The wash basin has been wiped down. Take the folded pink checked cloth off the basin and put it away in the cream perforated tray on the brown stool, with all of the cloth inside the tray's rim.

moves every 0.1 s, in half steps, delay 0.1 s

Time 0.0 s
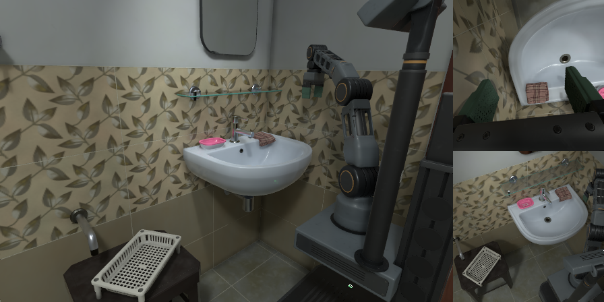C517 R603531561500600500426500433094e615517486

hold
R494508505500510500500
R487518513498524501500
R478530523497538503500
R471542531498552504500
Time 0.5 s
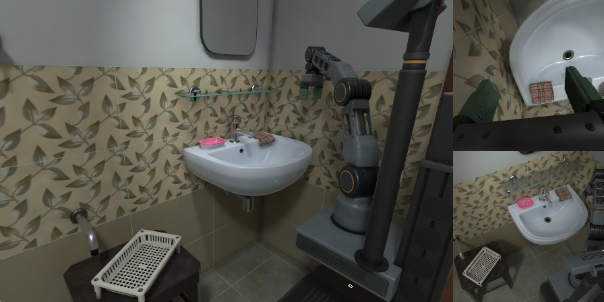C517 R601533563499600499418499443094e615518487

R465550536500562503500
R463554540498570504500
R460556543498576504500
R460556543498576504500
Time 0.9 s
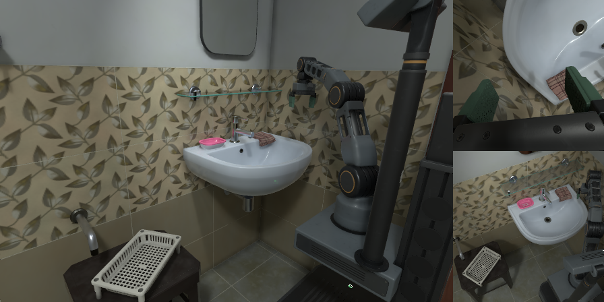C517 R593545572496600498401496490094e612521492

R460556540499576506500
R462560542499576506500
R463560540497576505500
R465560542497576505500
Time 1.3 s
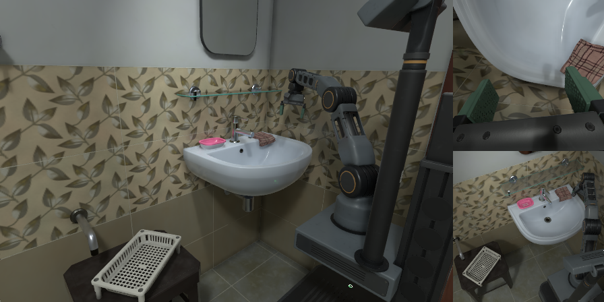C517 R584558581492600500412493547094e609525499

R463558540498576507500
R460558540499576508500
R463552540500574513500
R463544540501574514500
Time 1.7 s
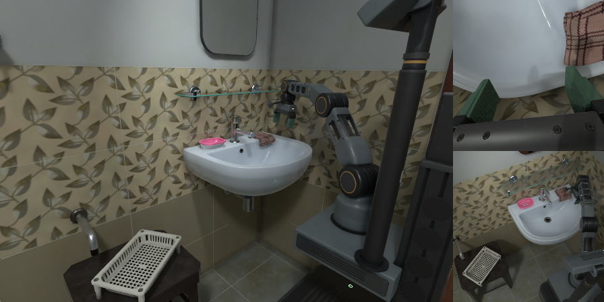C517 R576571590488599504453491588094e605531506

R462534539502574519500
R460528540502574524500
R463520540503572529500
R462512542504568530500
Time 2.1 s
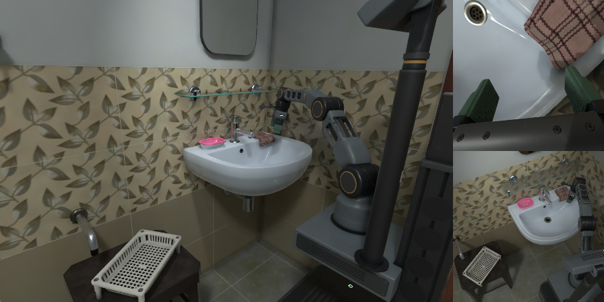C517 R568579599478596514509488599094e603536510

R461506544507568533500
R462502549509566536500
R467498548512562537500
R471498547515554534500
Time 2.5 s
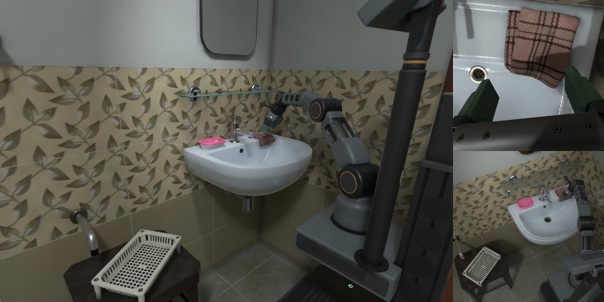C517 R559581609466588534560492580094e602537511

R476498543517544530500
R479498535516532523500
R487498521513520515500
R496498508505508506500
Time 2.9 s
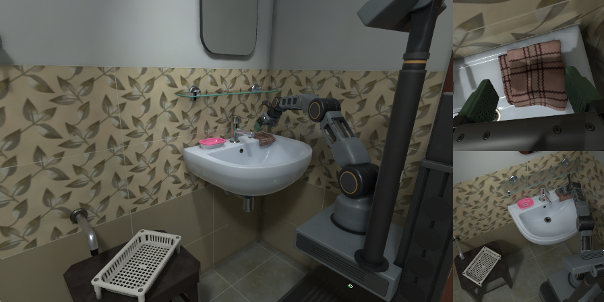C517 R554581618462576554582500558094e601537511

hold
hold
R500500500
R495510507500502500500
R490522513
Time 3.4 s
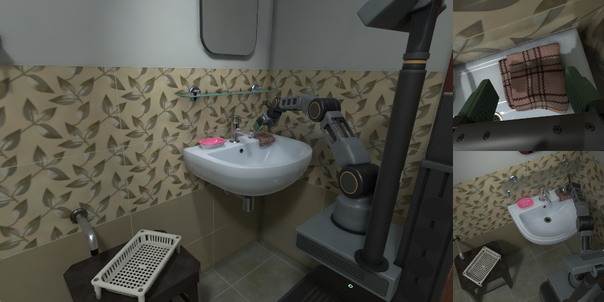C517 R554581618462574555583500556094e601537510

R489532515500502500500
R492536512500504500500
R495536509
R497530505
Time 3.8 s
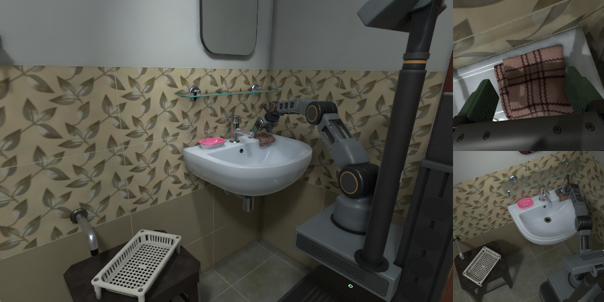C517 R552587621464575556584500554094e599541513

R498524501500502500500
R498518501
hold
R500516500497500500490
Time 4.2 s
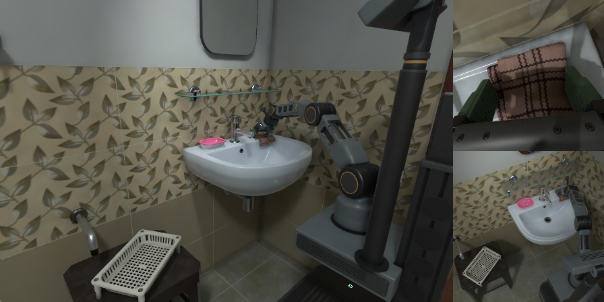C517 R552591622464574557585500553094e598542514

R500516500497500500490
R498516501497500500490
hold
R499516498497500500490
R499516498497500500490
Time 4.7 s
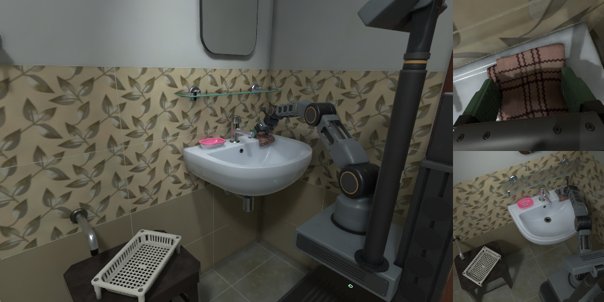C517 R552591622464574558585499553083e598542514

R498516501497500500490
R498516501497500500490
R500516500497500500490
R499516498497500500490
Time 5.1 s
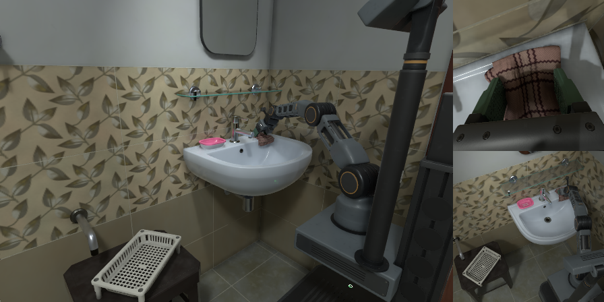C517 R552591622465574558585499553064e598542514

R497516500497500500490
R497516500497500500490
R498516501497500500490
R500518500497498500490
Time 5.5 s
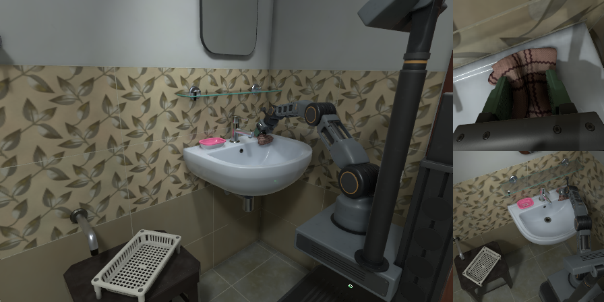C517 R551591622465574558585499553046e598542514

R500516500497498500490
R497516500497500500490
R497518500497500500490
R499518498496500501490
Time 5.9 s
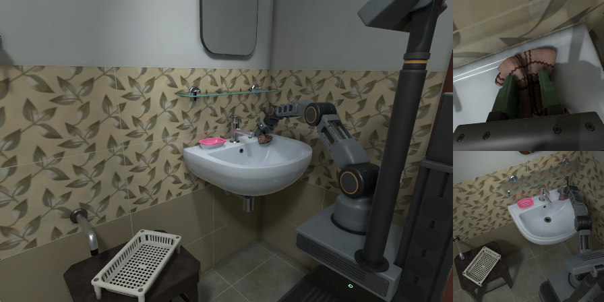C517 R552591622464573558585499553028e598542514

R500518500496500501490
R497518500497500500490
R497518500497500500490
R497518500497500500491
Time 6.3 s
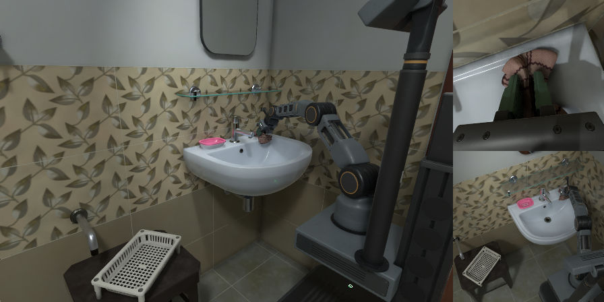C517 R552590622464573558585499553017e598542514

R497518500496500498491
R497518500494500499492
R497518500496500501500
hold
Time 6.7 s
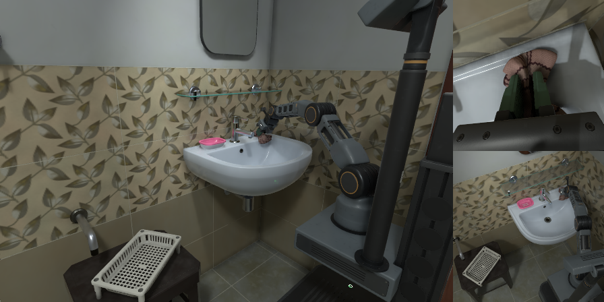C517 R552591622464574558585499553016e598542514

hold
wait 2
R499500498
R501482492
R508458478
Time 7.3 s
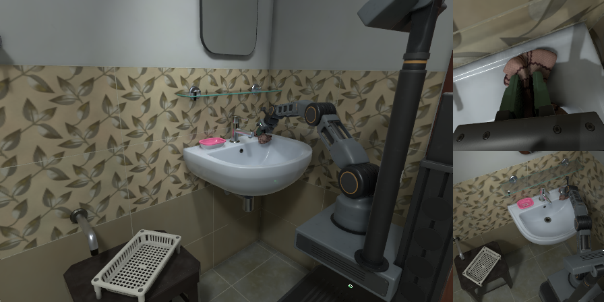C517 R552589621464574557585500553016e598541513

R514442463
R519450456
R517468458
R511484473
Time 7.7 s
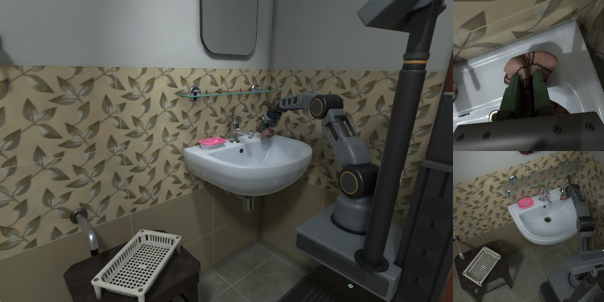C517 R555579613464574557585500553016e601533507

hold
hold
hold
hold
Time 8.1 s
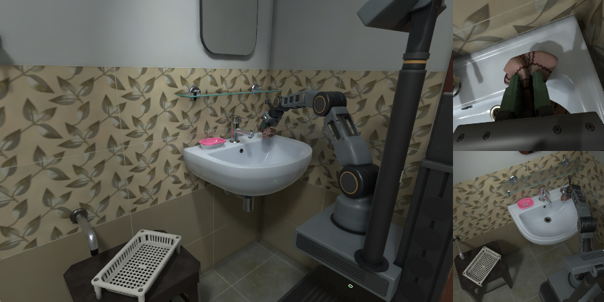C517 R556578611464574557585500553016e602530504

hold
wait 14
R509498477497500503500
R519494451497502505500
R523482427495500507500
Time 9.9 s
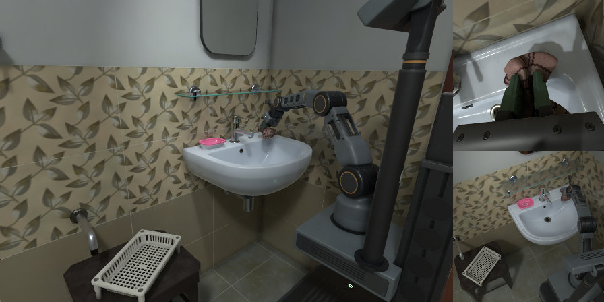C517 R556578609464575556585501553016e603529502

R520474411495498507500
R513462393499492506500
R500454383503486503500
R483452382504482502500
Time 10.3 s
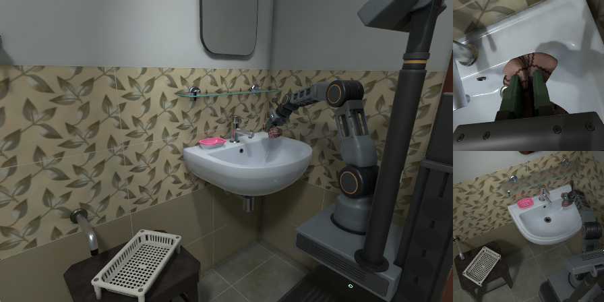C517 R561572590459573554583506555016e609517485

R469452383507476502500
R455458385510470502500
R440464386510466502500
R426474390507462502500
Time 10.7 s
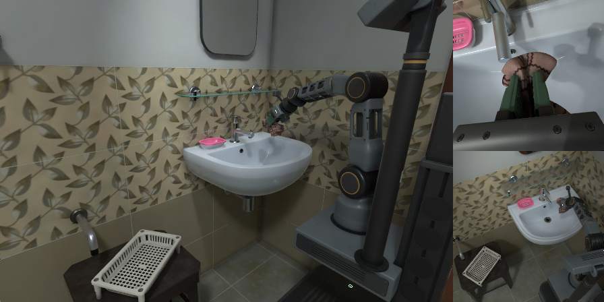C517 R555562564449569551573503568015e616512463

R418484397507460502500
R410494400507460502500
R406500401504460502500
R402506402501458502500
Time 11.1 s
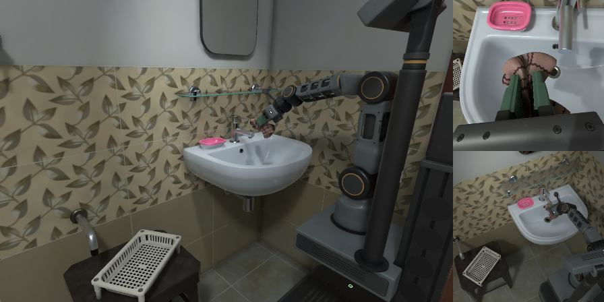C517 R537558541435566539551499586015e620511455

R403512406500460503500
R400518406500462503500
R403522406500464503500
R406526407498464501500
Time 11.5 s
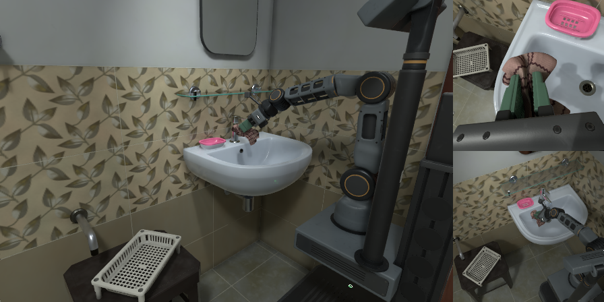C517 R516561520426565519525499597015e617511457

R407530406498466501500
R408536407498468501500
R411542410498470501500
R412548412498474501500
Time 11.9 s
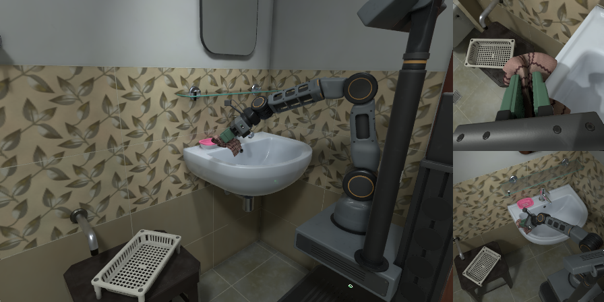C517 R496568499423564500500500600015e607512462

R412556415498476501500
R414564420500478500500
R415570425500480500500
R417576431498484501500
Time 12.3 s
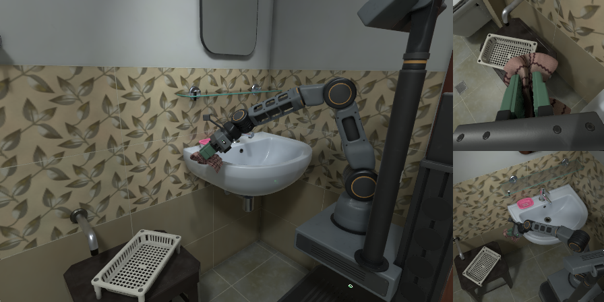C517 R478580481425565487483500599015e591517464

R420584437498486501500
R421590441501488502500
R423594444501490502500
R427596449500494503500
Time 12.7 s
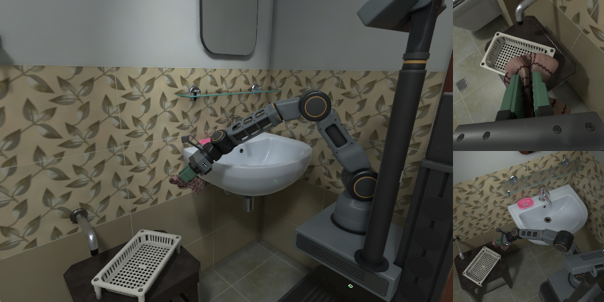C517 R458601465427564479472500596015e567532464

R431598451500496503500
R438592453500496503500
R448584455498496504500
R460566463499496506500
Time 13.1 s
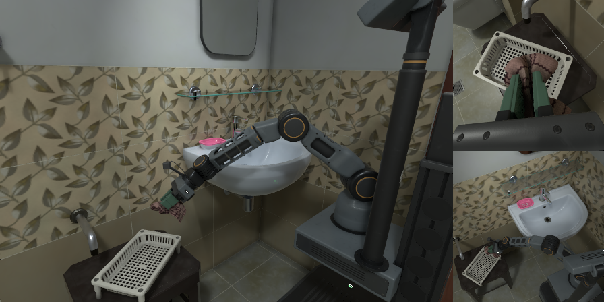C517 R445620456427564477470500595015e555545461

R469550471
R483526486
R495508494498500501500
hold
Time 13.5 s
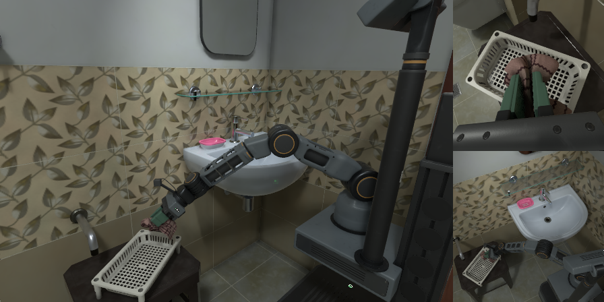C517 R439631450426562475468500595015e549556459

hold
R497504500
R486520493
R473540486500500497500
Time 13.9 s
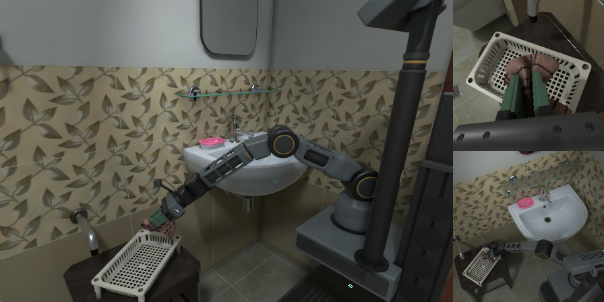C517 R439631450425561475469500595015e549556459

R462560479502500496500
R457574476502502496500
R459586479502504496500
R468586483502504496500
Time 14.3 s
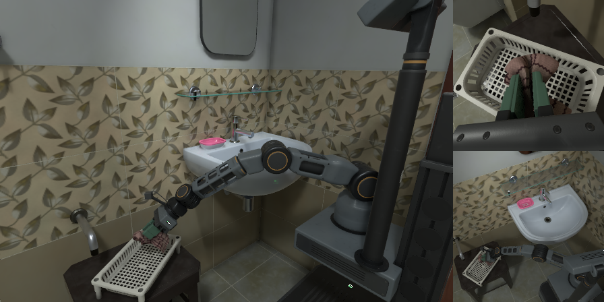C517 R431644446427564476469500595015e543573456

R481572490502502496500
R492556496502502496540
R497534500500502497540
R499518498500500500540
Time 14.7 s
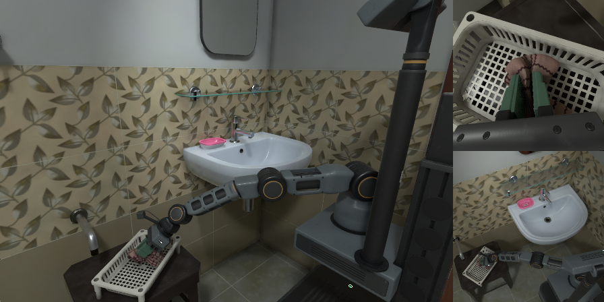C517 R427660443429567479472500596015e541596455

R500506500501498502540
R500502500500500500540
R500500500500500500540
R500500500500500500536
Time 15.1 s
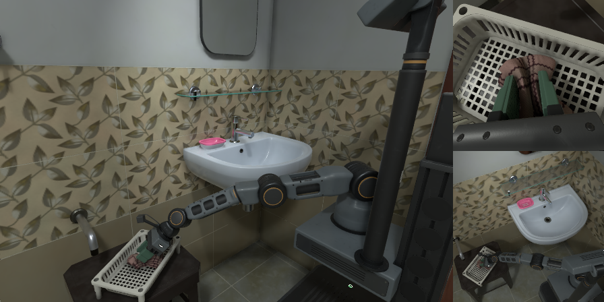C517 R426662443429567479472500596033e542600455

R500500500
hold
hold
hold
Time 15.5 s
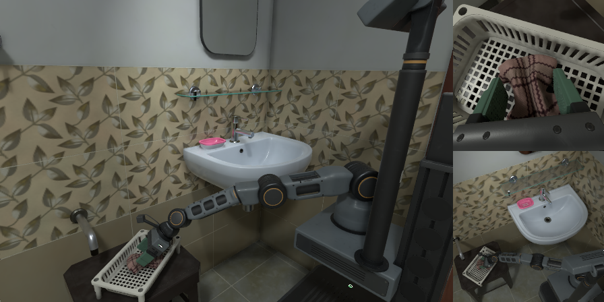C517 R426662443429567479472500596069e542600454

R501480502500500500524
R504458502
R510434502
R517420504
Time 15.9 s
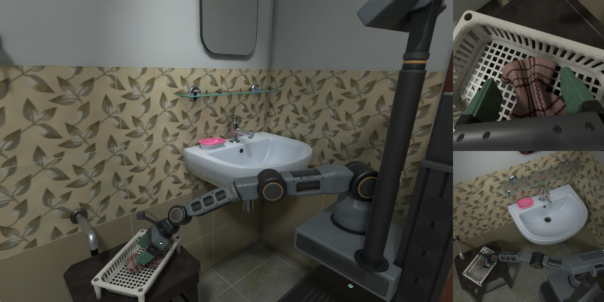C517 R427656443429567479472500596092e541587455

R525412508
R533418509
R539420510
R541424513
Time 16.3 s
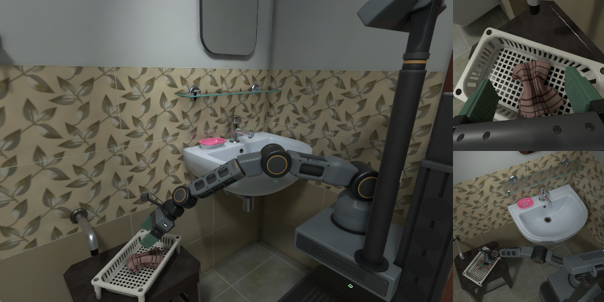C517 R432640445428567480472500596093e544569455

R539438512
R532454510
R517478504
R504494502
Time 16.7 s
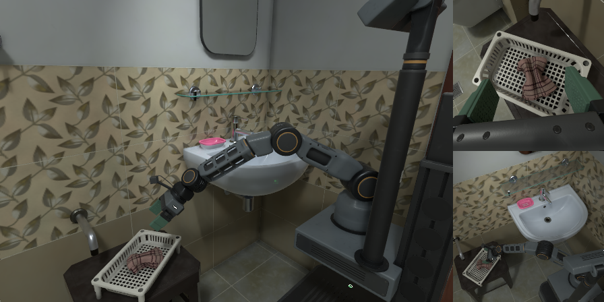C517 R440626447429567480472500596093e551552456

hold
hold
hold
hold
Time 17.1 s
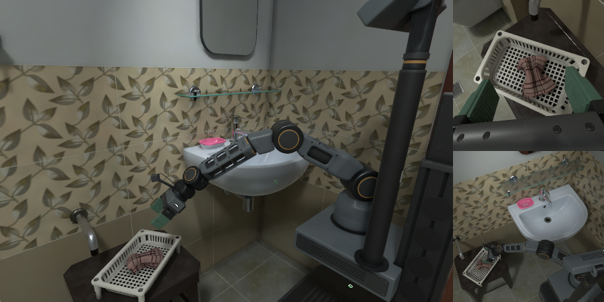C517 R441625447429567479472500596093e551551456

hold
hold
hold
hold
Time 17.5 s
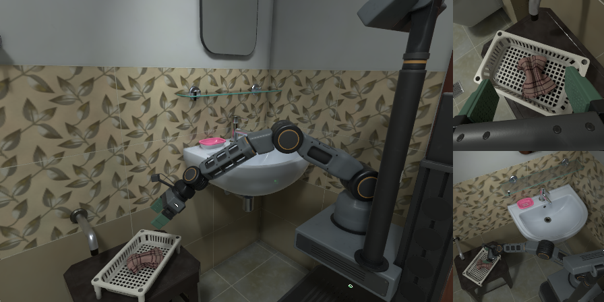C517 R441625447429567479472500596093e551551456

hold
hold
hold
hold
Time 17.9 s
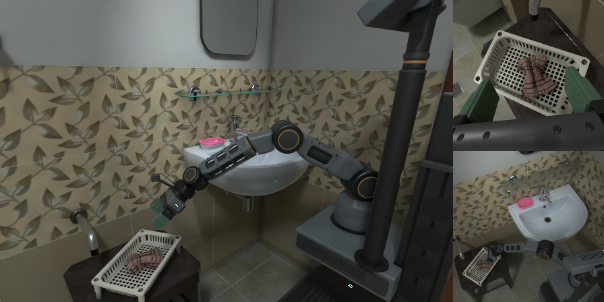C517 R441625447429567479472500596093e551551456

done
